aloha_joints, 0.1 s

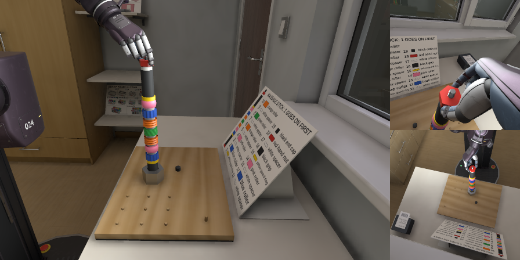R joints 162 14 -125 114 110 -75 143, 433 -35 389, 36 23 -90, 53 -85 0, 20, tips 12 17 104, 12 61 105, 6 36 56, -8 34 50, -18 34 46. Torso joints 536. Base. Camera 450 -653 472, 17 90 -41, 98 -17 2
[2.834, 0.249, -2.187, 1.984, 1.922, -1.313, 2.490, 0.24, 0.012, 0.017, 0.104, 0.012, 0.061, 0.105, 0.006, 0.036, 0.056, -0.008, 0.034, 0.050, -0.018, 0.034, 0.046, 0.536, 0.000, 0.000, 0.000]

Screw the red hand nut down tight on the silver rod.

[2.816, 0.339, -2.164, 2.032, 1.852, -1.247, 2.370, 0.34, 0.012, 0.012, 0.104, 0.012, 0.067, 0.105, 0.006, 0.036, 0.060, -0.008, 0.034, 0.053, -0.018, 0.034, 0.047, 0.536, 0.000, 0.000, 0.000]
